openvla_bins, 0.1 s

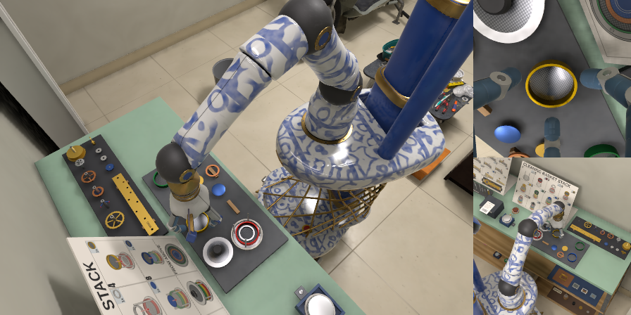R -101 151 737, 2 56 83, -93 -29 22, 65, tips 0 -42 147, 34 20 146, -34 20 146. Camera 737, -3 -56 -83

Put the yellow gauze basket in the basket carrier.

128 131 133 128 128 128 125 128 128 128 128 128 128 128 128 128
